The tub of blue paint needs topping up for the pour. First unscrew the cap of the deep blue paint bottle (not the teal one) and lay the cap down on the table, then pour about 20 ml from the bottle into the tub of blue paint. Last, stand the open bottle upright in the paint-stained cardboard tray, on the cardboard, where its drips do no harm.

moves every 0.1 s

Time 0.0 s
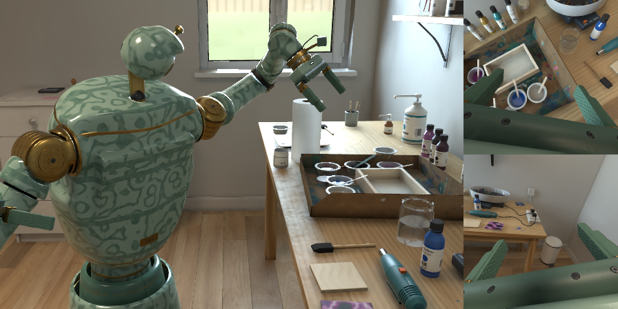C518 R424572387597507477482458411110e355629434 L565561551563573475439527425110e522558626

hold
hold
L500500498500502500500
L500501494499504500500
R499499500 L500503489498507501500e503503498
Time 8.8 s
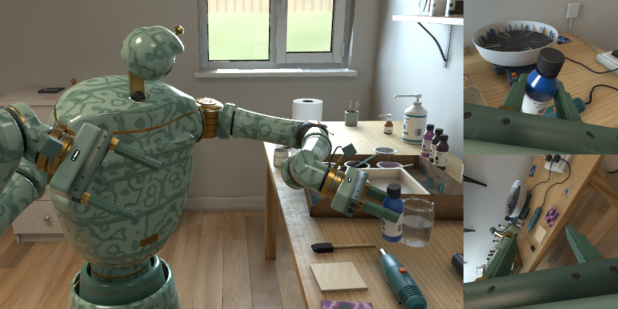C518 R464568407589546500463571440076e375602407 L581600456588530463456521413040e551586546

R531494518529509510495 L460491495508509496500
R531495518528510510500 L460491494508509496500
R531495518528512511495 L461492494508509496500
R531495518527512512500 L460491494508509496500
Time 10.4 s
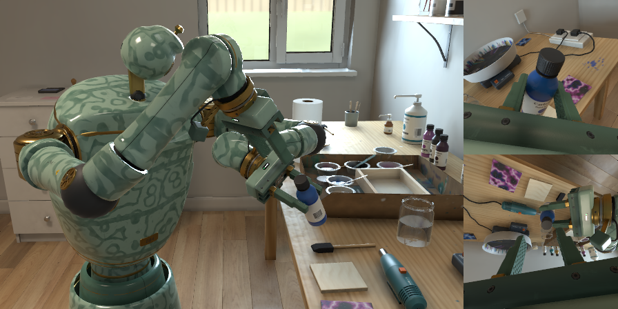C518 R517565436548582532444500583047e438570417 L537591450576532443436552443040e546582531

R521516518515519518500e521493518
R521517517511515514500e520499519
R520516516507510509500
R513510510503505504500
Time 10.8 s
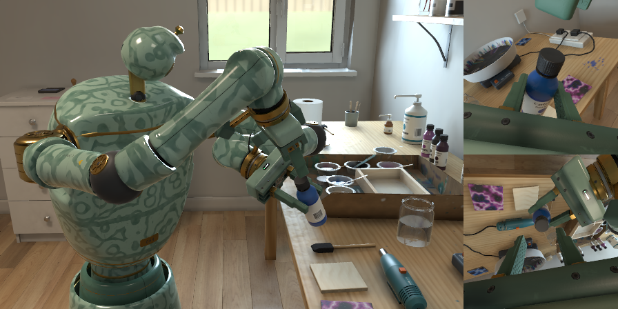C518 R526572443537585537467475591047e447568425 L537591450576532443436552443040e546583531

hold
R499500500
hold
hold
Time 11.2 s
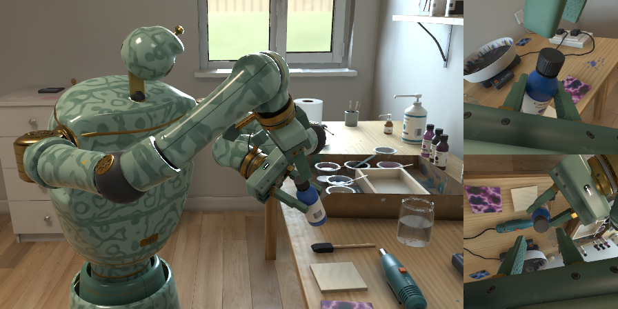C518 R527574444537585537468474591047e448568426 L537592450576532443436552443040e546583531

hold
hold
R499498501
hold
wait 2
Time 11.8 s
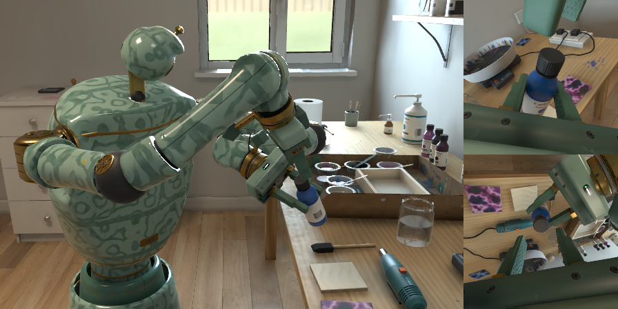C518 R527573444537585537468474591047e448568426 L537592450576532443436552443040e546583531

R500507503
R501514506
R502516507
R502513506
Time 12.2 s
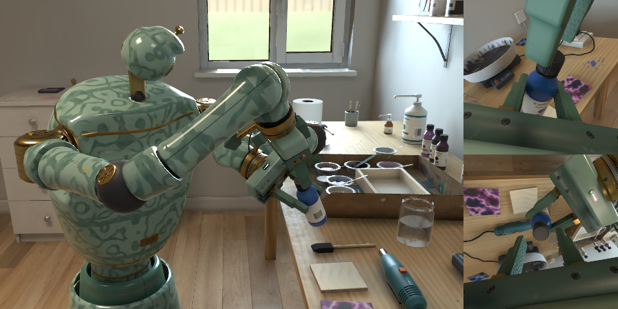C518 R528579446537585537468474591047e448573426 L537592450576532443436552443040e546583531

R503511506
R503509505
R502505503500500501500
hold
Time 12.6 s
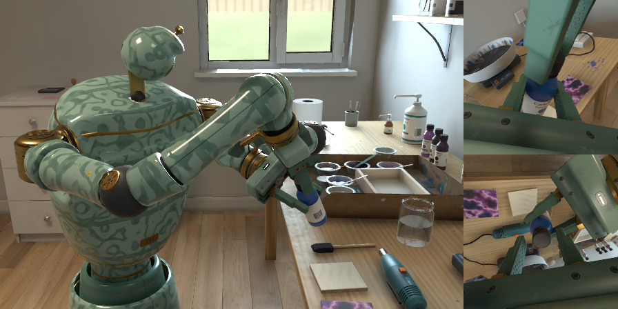C518 R530582448537585537468473591047e449575426 L537592450576532443436552443040e546583531

hold
R499499501500500500472
hold
hold
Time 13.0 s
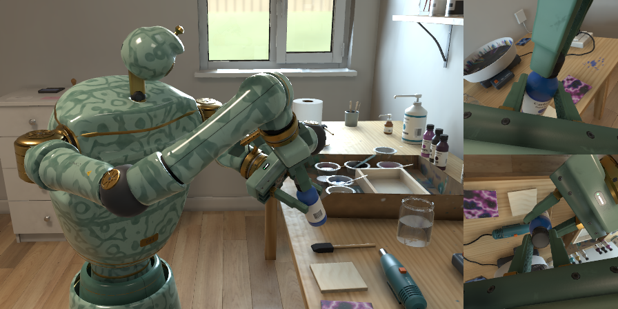C518 R529582448536585538468473591026e449575427 L537592450576532444436552443040e546583531

hold
R499500500500498499500
R499500500496490495500
R499499500491480490500
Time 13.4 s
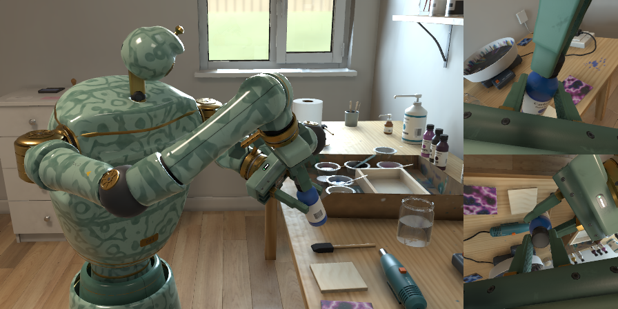C518 R530582448537585538460478589025e449575426 L537592450577531444438553442040e546583530

R499499500485466485500
R499499500480456481500
R499499500479453479500
R499499500480453479500 L499499501500501500500
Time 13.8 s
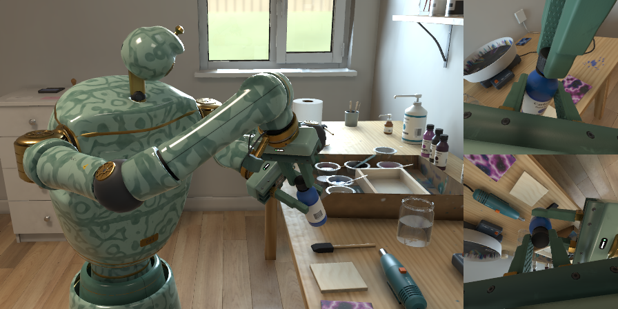C518 R529582448536585538413516547025e447572425 L537592450576532444436553444040e546583531

R499499500480454479500
R499499500480454479500
R499499500480454479500e497496498
R499498500479453478500
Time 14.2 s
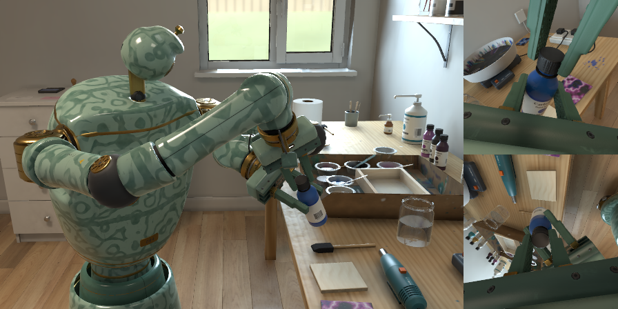C518 R529582448536585537416547474025e446569423 L537592450576532444437553444040e546583531

R500499500479453478500
R500499500480454479500
R500499500480454479500
R499498500480453479500
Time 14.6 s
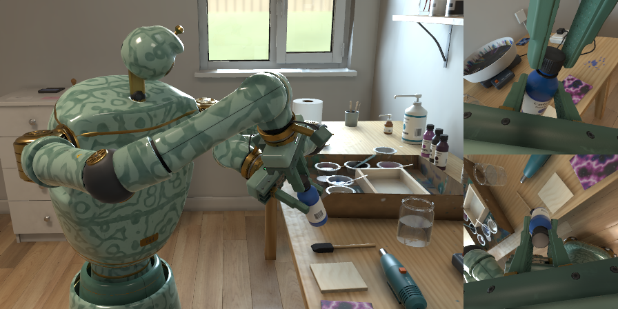C518 R529582447537585537472548417025e444567422 L538592450576532444437553444040e546583531

R499498500480453479500
R499498500480454479500e499499499
R499497500480453479500
R499497501480453479500
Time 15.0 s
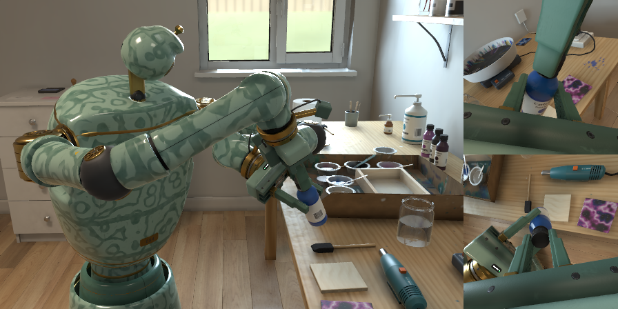C518 R529582447537585536546517413025e443565422 L537591450576532444437553443040e546582531

R499497501481454479500
R499498500481454479500
R499497500480453479500
R499497500480453479500
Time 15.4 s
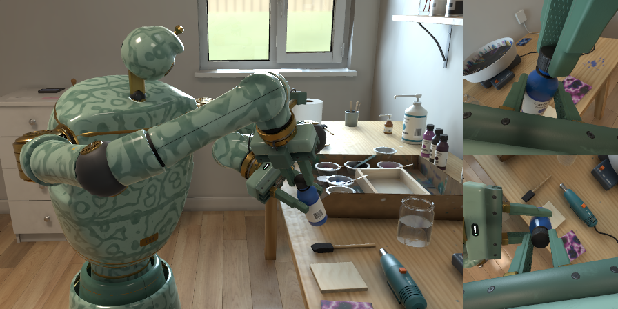C518 R529581447538585537590476463025e442563421 L537591450576531444437552443040e546582531

R499497501480453479500
R498497500480453479500 L499500501
R498497500480453479500
R498497500481456481500
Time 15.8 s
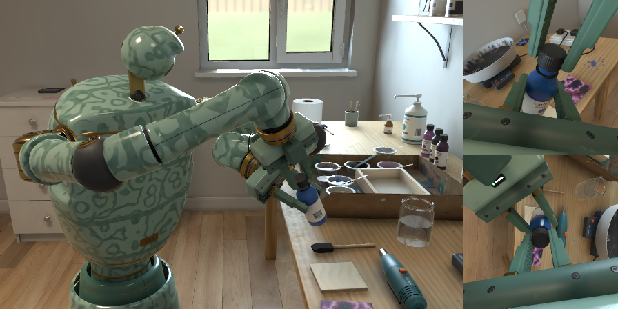C518 R529581447538585537577449537025e441561421 L537592450576532443436553444040e546582531

R499498500488473489500
R500499500496490496500
hold
hold
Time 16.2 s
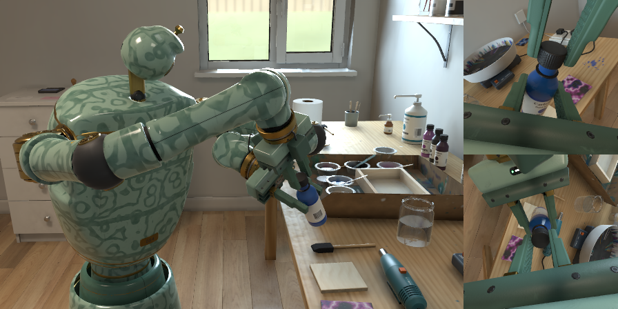C518 R529580447537585538566447553025e441560421 L537592450576532443436553444040e546583531

R496493498
R494487496
R494486499
R496489505 L501499503
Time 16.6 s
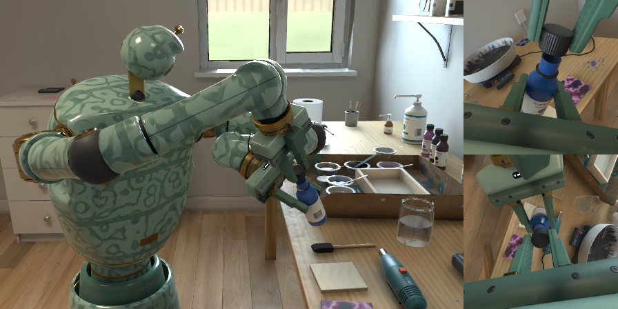C518 R527576446537585538567447553025e440557421 L537591450576531443436553444040e546582531

R500493515e505500504 L512499513497497501500
R504496525 L524498525494493503500
R508501535 L531498533493491503500
R509504540 L534498537493490503500
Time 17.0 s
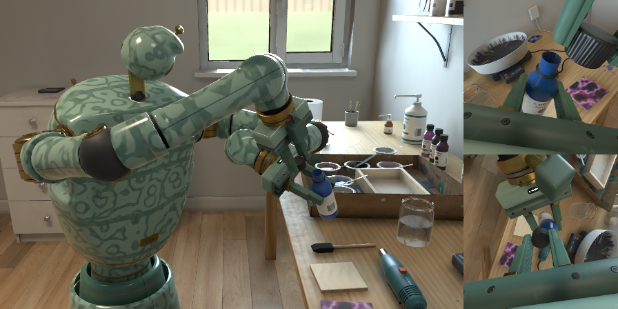C518 R529575456537585538567448553025e443557424 L546591459580530448440546435040e550584541

R509507540 L535498537493489503500
R509512538499500500500 L535499536492489504500
R508523534498500501500 L534499536492489504500
R508533531497501501500 L534499537493490503500e503496540
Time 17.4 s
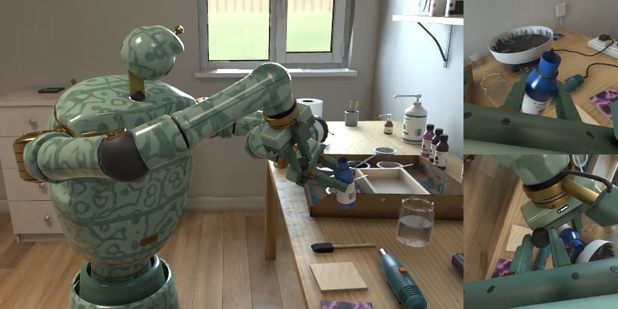C518 R534582473537586536567449553025e449560430 L563592477586529458449535421040e553585558

R508541528496501501500 L534499537493490503500
R504553528496500505500 L539493538490487507500
R502563529495499507500 L543489537487486513500
R499498499500500500500 L498498499500500499500
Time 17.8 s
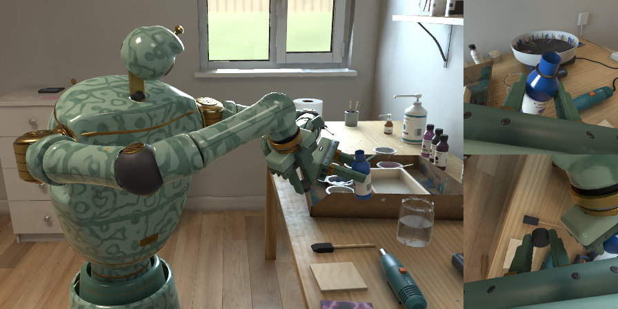C518 R537600484535588531569453555025e454568434 L577591492591525466460526412040e553585576

R502469488 L479512486509505497500
hold
L499503502
hold
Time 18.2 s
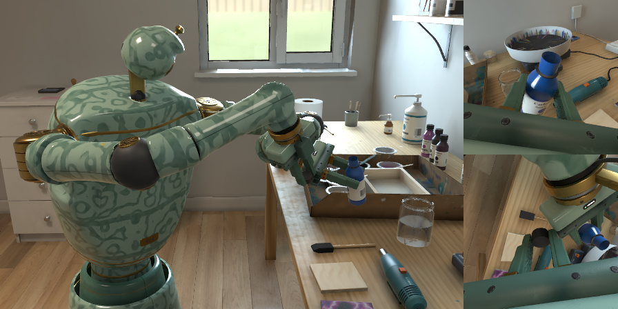C518 R538592480539586532568450553025e453565433 L571594488589526462455533417040e553586573

R500495500 L497502499
hold
R501495501
hold
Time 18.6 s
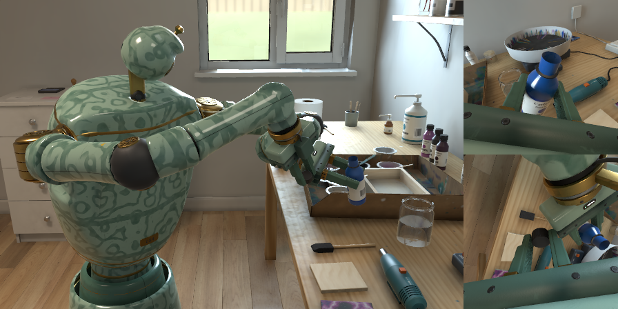C518 R538592480539586532568450553025e453565433 L571594488589526462455533417040e553586573

L497502499
hold
hold
hold
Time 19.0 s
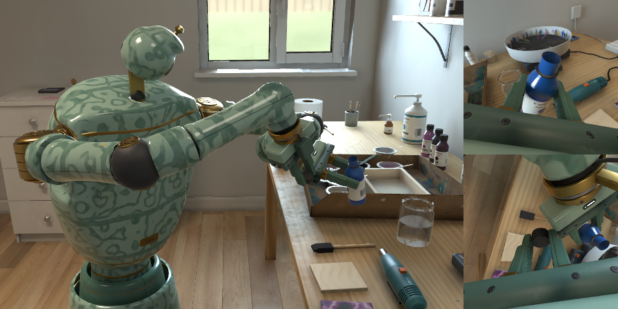C518 R538592480539586532568450553025e453565433 L571594488589526462455533417040e553586573

hold
hold
hold
hold
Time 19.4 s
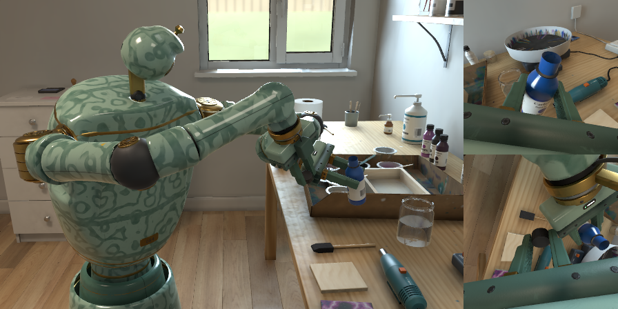C518 R538592480539586532568450553025e453565433 L571594488589526462455533417040e553586573

hold
hold
hold
hold
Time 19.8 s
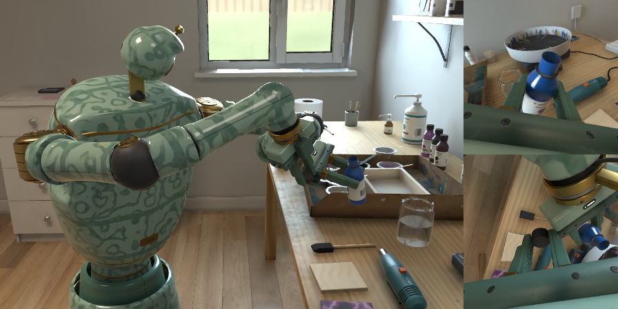C518 R538592480539586532568450553025e453565433 L571594488589526462455533417040e553586573

hold
hold
hold
hold
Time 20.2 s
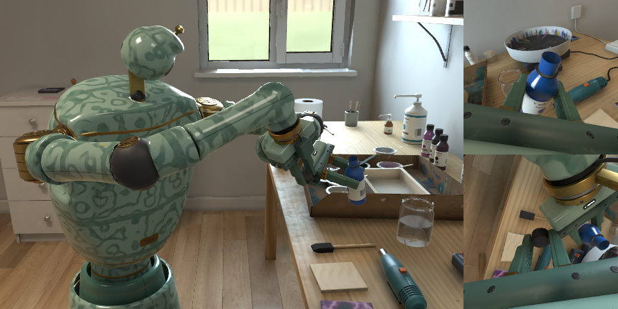C518 R538592480539586532568450553025e453565433 L571594488589526462455533417040e553586573

hold
hold
hold
hold
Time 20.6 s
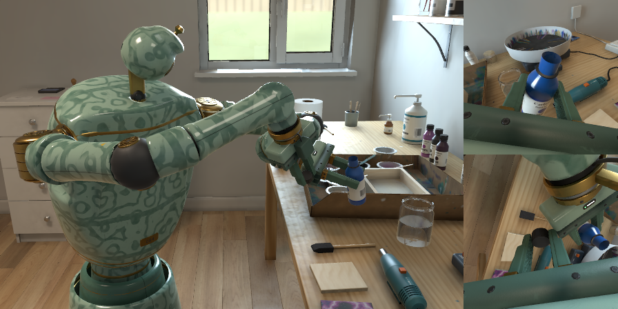C518 R538592480539586532568450553025e453565433 L571594488589526462455533417040e553586573

hold
hold
hold
hold
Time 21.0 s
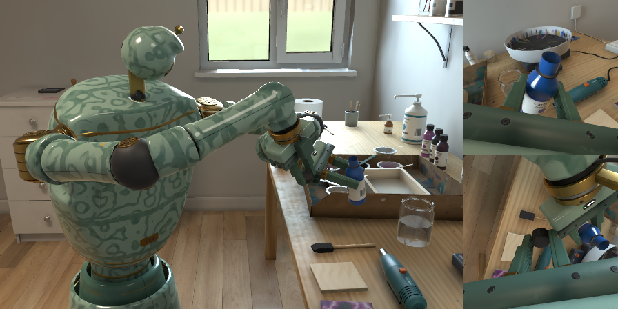C518 R538592480539586532568450553025e453565433 L571594488589526462455533417040e553586573

hold
hold
hold
hold
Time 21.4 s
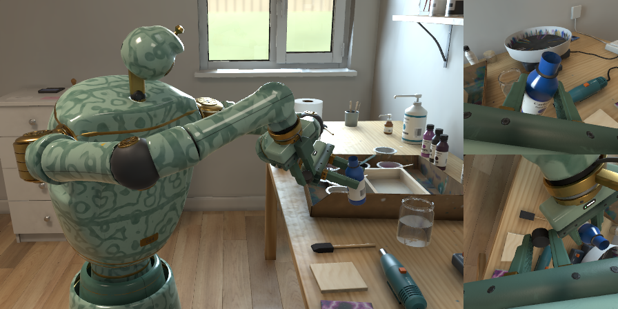C518 R538592480539586532568450553025e453565433 L571594488589526462455533417040e553586573

hold
hold
hold
hold
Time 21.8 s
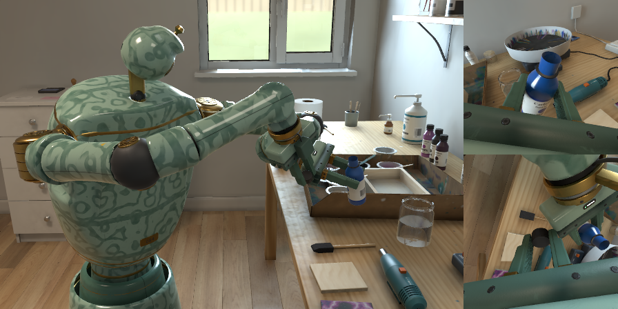C518 R538592480539586532568450553025e453565433 L571594488589526462455533417040e553586573

hold
hold
hold
hold
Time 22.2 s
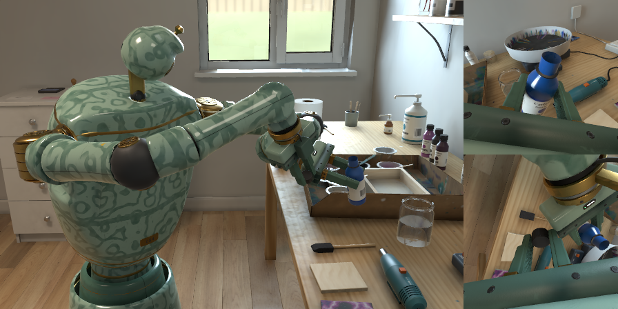C518 R538592480539586532568450553025e453565433 L571594488589526462455533417040e553586573

hold
hold
hold
hold
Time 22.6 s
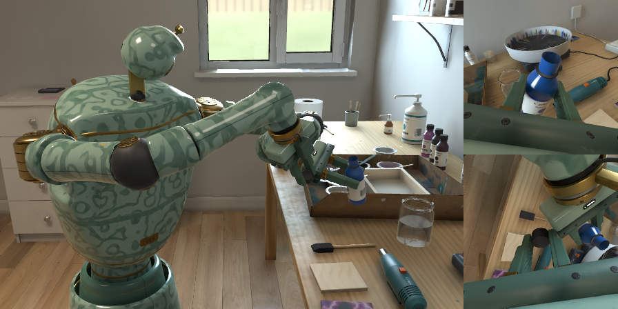C518 R538592480539586532568450553025e453565433 L571594488589526462455533417040e553586573

hold
hold
hold
hold
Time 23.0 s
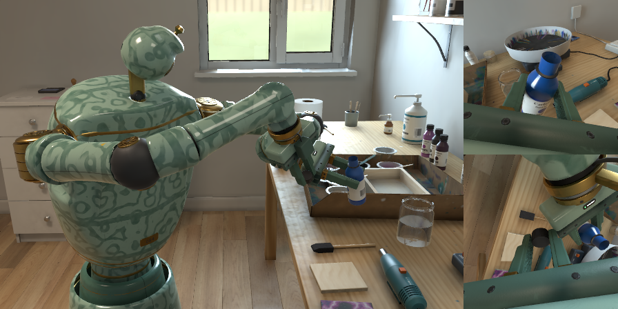C518 R538592480539586532568450553025e453565433 L571594488589526462455533417040e553586573

hold
hold
hold
hold
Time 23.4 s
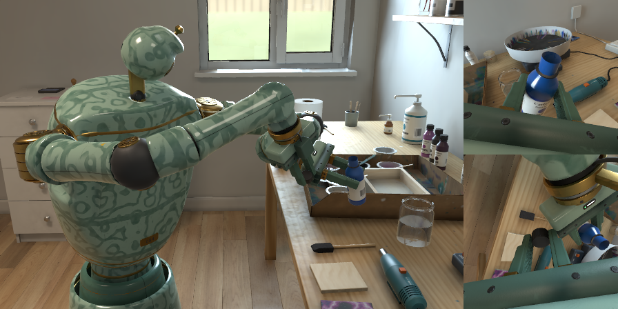C518 R538592480539586532568450553025e453565433 L571594488589526462455533417040e553586573

hold
hold
hold
hold
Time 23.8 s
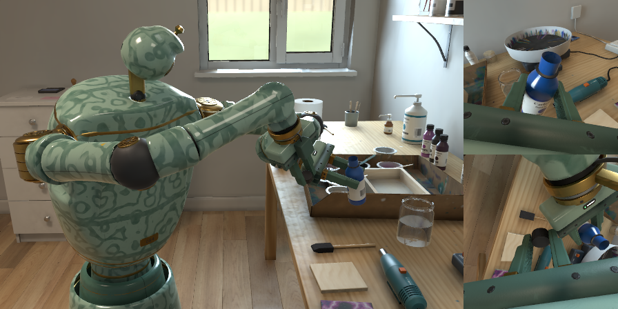C518 R538592480539586532568450553025e453565433 L571594488589526462455533417040e553586573

hold
hold
hold
hold
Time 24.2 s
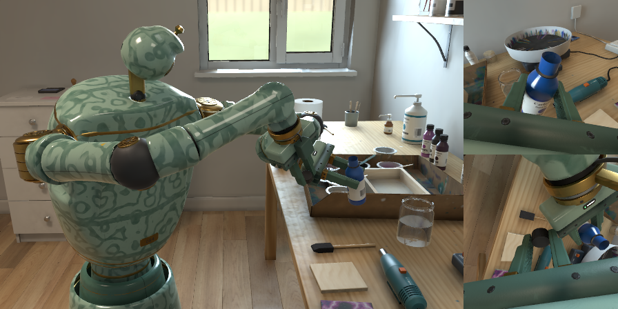C518 R538592480539586532568450553025e453565433 L571594488589526462455533417040e553586573

hold
hold
R500495499 L513500514497495500500
R499495498 L529498530493490502500e496494527
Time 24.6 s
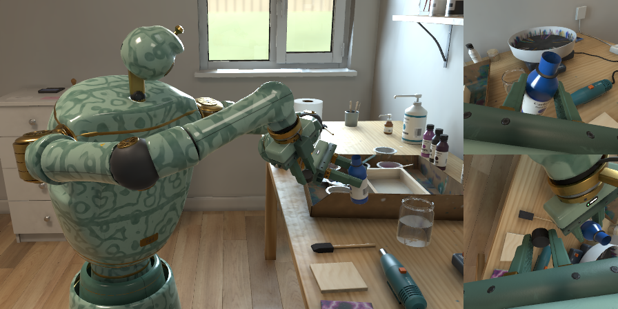C518 R538591479540586533568449553025e453565433 L575594492590525465459529414040e553586575

R498497498 L537496538491488504500e494491534
R497499498 L538495538491488505500e492491531
R497499498 L538495538491488505500
R497501499 L537495538491487506500
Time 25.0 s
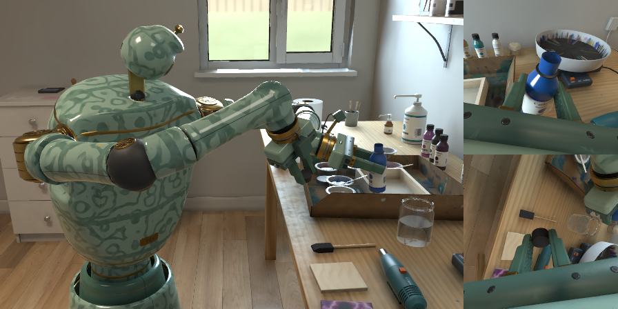C518 R537591479540586533568448552025e452565431 L592593508593528478474514405040e550582589

R500511504 L537495538490487506500
R503523509 L534495535491489505500
R504532514 L521497522495493503500
R504536516e507525506 L506498508
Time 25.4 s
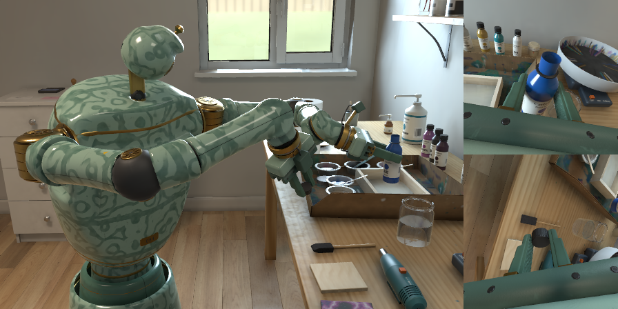C518 R538602483540586533568449553025e453570432 L604591520594533488486502401040e547580597

R505536517499500500500
R505537519498500501500
R505535521496500502500
R504533522495500504500
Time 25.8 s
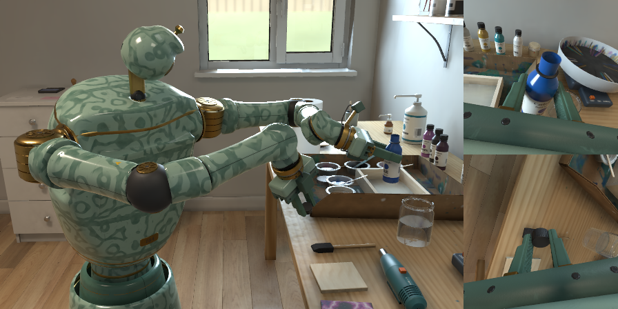C518 R541618491537588530569453555025e457578438 L603591520594533488486503401040e547580597

R504531521494499504500
R503529518494499504500
R502526513495500503500
R501523507
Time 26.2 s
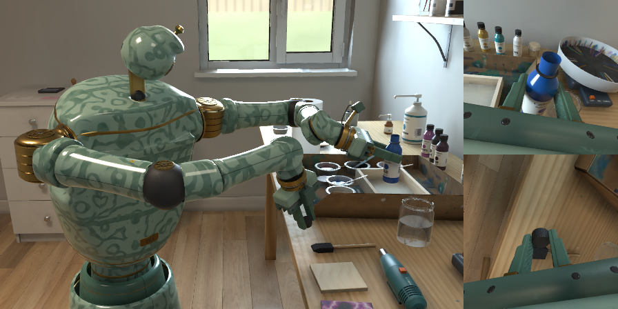C518 R542631498532592523571461559025e462581448 L603591519594533488486503401040e547580597

R500522503499500500500
R499519500
R499511500
hold
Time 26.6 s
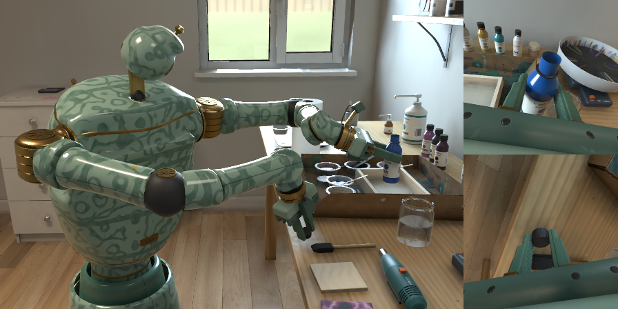C518 R542637498532592523571461559025e462585449 L603591519594533488486503401040e547580597

hold
hold
hold
hold
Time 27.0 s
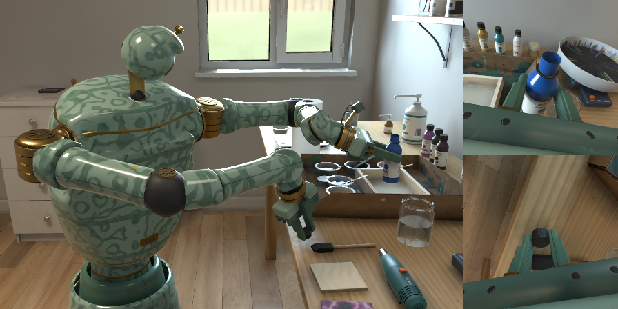C518 R542637498532592523571461559025e462585449 L603591519594533488486503401040e547580597

hold
hold
hold
hold
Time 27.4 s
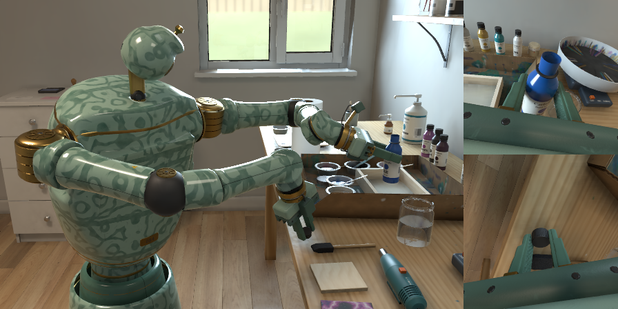C518 R542637498532592523571461559025e462585449 L603591519594533488486503401040e547580597

hold
hold
hold
hold
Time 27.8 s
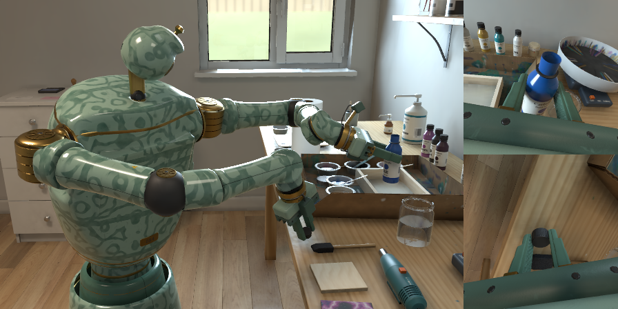C518 R542637498532592523571461559025e462585449 L603591519594533488486503401040e547580597

R499501500
R499502500499499501500
R499503500
R499503501
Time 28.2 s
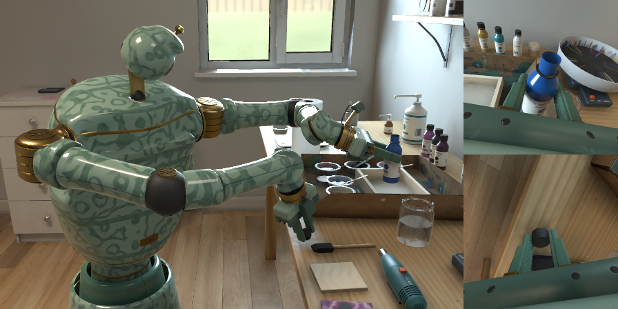C518 R542638498531593522571462560025e463586449 L603591519594533488486503401040e547580597

R499503500
R500503500
R500503500
R499503501
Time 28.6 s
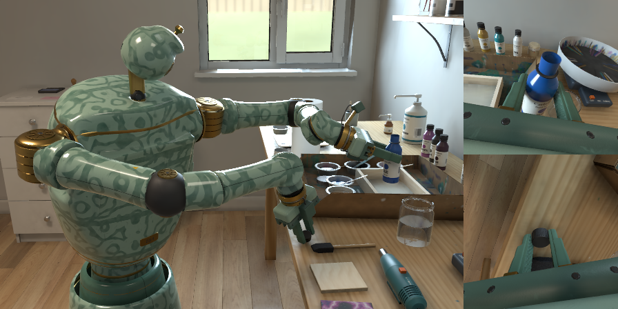C518 R542640498531593522571462560025e463586450 L603591519594533488486503401040e547580597

R499499500
hold
hold
hold
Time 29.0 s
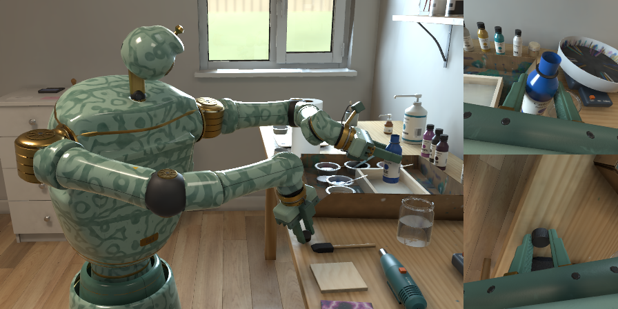C518 R542639498531593522571462560025e463586449 L603591519594533488486503401040e547580597

hold
hold
R500500501500500500510
hold
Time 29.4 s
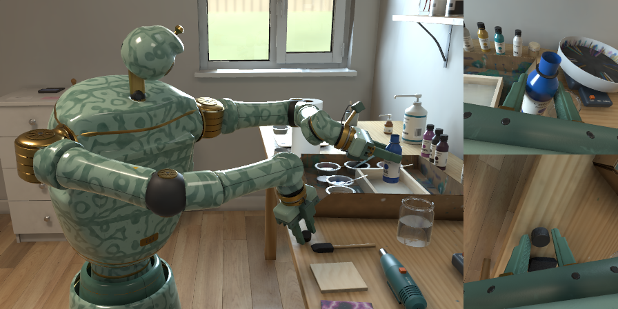C518 R542639498531593522571462560035e463586450 L603591519594533488486503401040e547580597

R499500500
hold
R498498499
R498491499
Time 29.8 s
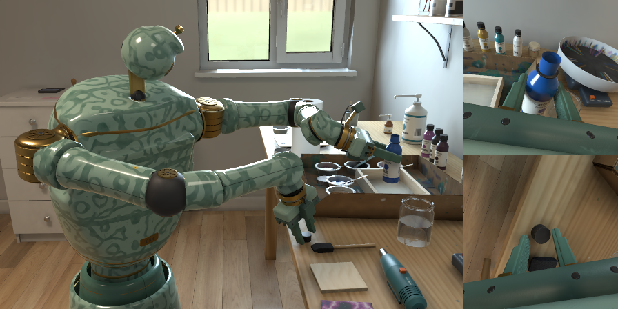C518 R542639498531593522571462560035e463586449 L603591519594533488486503401040e547580597

R496481497
R490470491
R483464484
R476467476
